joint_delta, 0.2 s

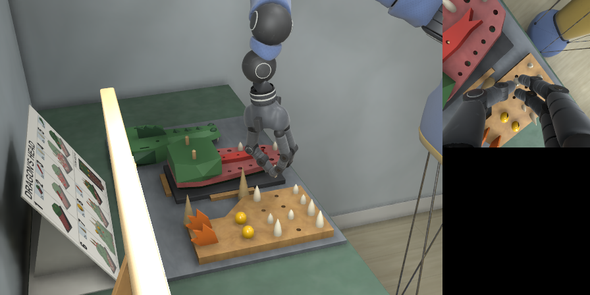R joints 119 22 -116 118 -63 24 40, 613 -18 118, -13 3 -99, -80 59 12, 1, tips 0 -13 176, 15 13 178, -15 7 177. Torso joints 632. Base. Camera 870 1090 809, -10 -87 -49, -99 13 -3

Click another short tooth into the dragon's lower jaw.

R515537473511489501421500t500507497i500492497m500497499 B500500500
